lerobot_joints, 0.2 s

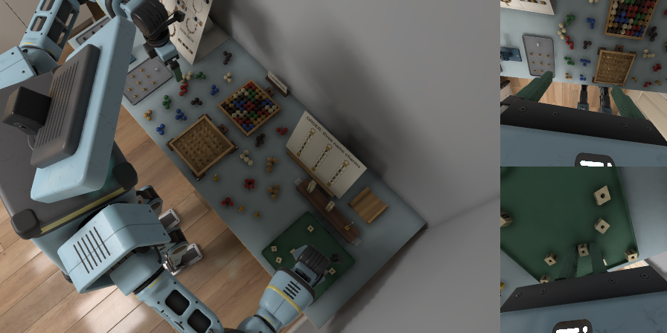R joints 36 72 -40 93 71 -74 24, 382 -517 23, -1 -1 -100, -15 -99 1, 23. L joints 107 47 -79 122 98 -100 75, 381 193 292, 0 0 -100, 0 -100 0, 110. Torso joints 488. Base. Camera 215 -527 1310, 17 29 -94, 82 -57 -3
{"right_j1.pos": 35.5, "right_j2.pos": 72.0, "right_j3.pos": -39.6, "right_j4.pos": 93.1, "right_j5.pos": 71.1, "right_j6.pos": -74.4, "right_j7.pos": 23.9, "right_grip.pos": 21, "left_j1.pos": 106.5, "left_j2.pos": 47.4, "left_j3.pos": -78.9, "left_j4.pos": 121.8, "left_j5.pos": 97.8, "left_j6.pos": -99.9, "left_j7.pos": 75.2, "left_grip.pos": 100, "t1.pos": 487.5, "forward.pos": 0.0, "left.pos": 0.0, "turn_left.pos": 0.0}

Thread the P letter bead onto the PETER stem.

{"right_j1.pos": 35.7, "right_j2.pos": 71.9, "right_j3.pos": -39.6, "right_j4.pos": 93.0, "right_j5.pos": 71.0, "right_j6.pos": -74.6, "right_j7.pos": 23.9, "right_grip.pos": 0, "left_j1.pos": 106.5, "left_j2.pos": 47.4, "left_j3.pos": -78.9, "left_j4.pos": 121.8, "left_j5.pos": 97.8, "left_j6.pos": -99.9, "left_j7.pos": 75.3, "left_grip.pos": 100, "t1.pos": 487.5, "forward.pos": 0.2, "left.pos": -0.1, "turn_left.pos": 0.0}
